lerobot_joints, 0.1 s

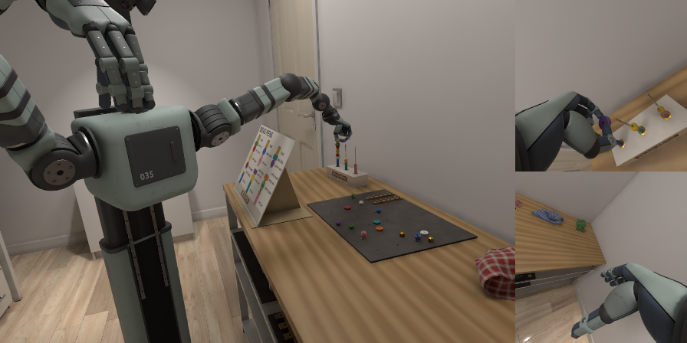R joints 158 27 53 78 75 -32 -44, 516 -221 467, 0 0 -100, 100 0 0, 81, tips 13 -10 103, 18 89 104, 3 90 105, -11 90 102. L joints 136 63 -102 53 -53 -3 36, 128 836 168, 3 0 -100, -25 -97 0, 8, tips 14 -24 91, 15 -52 92, 6 -37 55, -8 -35 49. Torso joints 730. Base. Camera 886 -377 482, -70 65 -28, 70 71 -9
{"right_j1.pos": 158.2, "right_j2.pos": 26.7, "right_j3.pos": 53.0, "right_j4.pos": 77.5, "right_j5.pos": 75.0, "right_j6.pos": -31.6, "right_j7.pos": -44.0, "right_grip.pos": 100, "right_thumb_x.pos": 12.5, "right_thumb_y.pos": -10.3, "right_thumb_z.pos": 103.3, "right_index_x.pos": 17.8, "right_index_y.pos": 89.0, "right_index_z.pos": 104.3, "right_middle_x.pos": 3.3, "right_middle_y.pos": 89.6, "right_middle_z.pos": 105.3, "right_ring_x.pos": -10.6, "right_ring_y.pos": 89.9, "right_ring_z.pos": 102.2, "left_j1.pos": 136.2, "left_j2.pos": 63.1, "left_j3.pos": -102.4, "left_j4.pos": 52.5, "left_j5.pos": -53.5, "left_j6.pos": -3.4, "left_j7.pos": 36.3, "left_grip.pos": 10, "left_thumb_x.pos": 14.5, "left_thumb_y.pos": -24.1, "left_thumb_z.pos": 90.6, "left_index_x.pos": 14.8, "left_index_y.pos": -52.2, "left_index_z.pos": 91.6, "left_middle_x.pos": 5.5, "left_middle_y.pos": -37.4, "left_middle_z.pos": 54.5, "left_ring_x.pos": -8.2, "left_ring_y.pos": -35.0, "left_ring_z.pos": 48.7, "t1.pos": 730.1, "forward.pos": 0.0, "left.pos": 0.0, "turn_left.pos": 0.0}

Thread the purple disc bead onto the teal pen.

{"right_j1.pos": 158.2, "right_j2.pos": 26.7, "right_j3.pos": 53.0, "right_j4.pos": 77.4, "right_j5.pos": 75.0, "right_j6.pos": -31.6, "right_j7.pos": -44.1, "right_grip.pos": 100, "right_thumb_x.pos": 12.5, "right_thumb_y.pos": -10.3, "right_thumb_z.pos": 103.3, "right_index_x.pos": 17.8, "right_index_y.pos": 89.0, "right_index_z.pos": 104.3, "right_middle_x.pos": 3.3, "right_middle_y.pos": 89.6, "right_middle_z.pos": 105.3, "right_ring_x.pos": -10.6, "right_ring_y.pos": 89.9, "right_ring_z.pos": 102.2, "left_j1.pos": 136.0, "left_j2.pos": 63.0, "left_j3.pos": -102.1, "left_j4.pos": 52.3, "left_j5.pos": -53.6, "left_j6.pos": -4.1, "left_j7.pos": 36.6, "left_grip.pos": 0, "left_thumb_x.pos": 14.9, "left_thumb_y.pos": -27.9, "left_thumb_z.pos": 88.4, "left_index_x.pos": 15.7, "left_index_y.pos": -48.7, "left_index_z.pos": 89.6, "left_middle_x.pos": 5.5, "left_middle_y.pos": -37.4, "left_middle_z.pos": 54.4, "left_ring_x.pos": -8.2, "left_ring_y.pos": -35.0, "left_ring_z.pos": 48.7, "t1.pos": 730.1, "forward.pos": 0.0, "left.pos": 0.0, "turn_left.pos": 0.0}
